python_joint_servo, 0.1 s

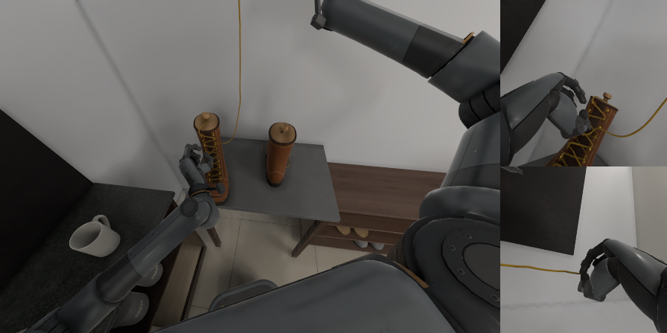R joints 82 82 -63 91 17 50 30, 596 -123 652, 69 72 -9, -63 65 43, 0, tips 17 40 108, 24 50 109, 6 45 65, -13 42 58. L joints 16 32 -49 123 119 65 -40, 566 25 225, 87 -48 -14, -48 -73 -49, 3, tips 17 -32 108, 25 -60 109, 6 -43 75, -13 -40 67. Torso joints 634. Base. Camera 125 -21 630, 62 -17 -76, -27 -96 0
right.servo_j([1.430, 1.432, -1.105, 1.584, 0.290, 0.873, 0.527])
right.gripper.move(0.000)
right.move_thumb(0.017, 0.040, 0.108)
right.move_index(0.024, 0.050, 0.109)
right.move_middle(0.006, 0.045, 0.065)
right.move_ring(-0.013, 0.042, 0.058)
left.servo_j([0.277, 0.562, -0.847, 2.147, 2.080, 1.135, -0.703])
left.gripper.move(0.003)
left.move_thumb(0.017, -0.032, 0.108)
left.move_index(0.025, -0.060, 0.109)
left.move_middle(0.006, -0.043, 0.075)
left.move_ring(-0.013, -0.040, 0.067)
torso.move(0.634)
base.move(0.000, 0.000, 0.000)

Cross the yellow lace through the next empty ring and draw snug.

right.servo_j([1.332, 1.457, -1.103, 1.628, 0.286, 0.895, 0.458])
right.move_thumb(0.018, 0.044, 0.106)
right.move_index(0.024, 0.046, 0.106)
right.move_middle(0.006, 0.044, 0.066)
right.move_ring(-0.013, 0.042, 0.059)
left.servo_j([0.300, 0.576, -0.816, 2.162, 2.132, 1.051, -0.625])
left.gripper.move(0.004)
left.move_thumb(0.017, -0.033, 0.108)
